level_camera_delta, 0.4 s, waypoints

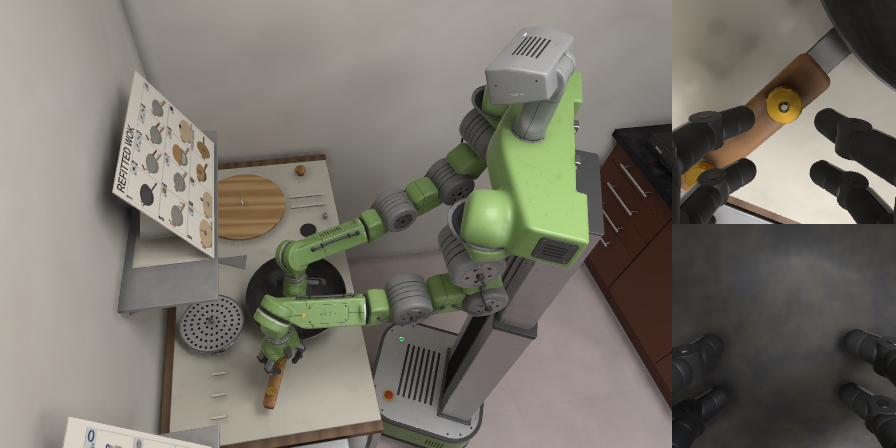R -92 1297 731, -1 100 -1, -4 -1 -100, 70, tips 18 -43 146, 18 43 146, -18 43 146, -18 -43 146. L -112 1202 505, 1 100 0, 81 0 58, 35, tips 18 25 147, 18 -25 147, -18 -25 147, -18 25 146. Base. Camera 1327, 2 78 63, 100 -2 0

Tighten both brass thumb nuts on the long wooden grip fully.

R505514501500500499502t501500500i500501501m500501500r500505501 L499504499500500500501t500500500i500499500r500501500 B500500500
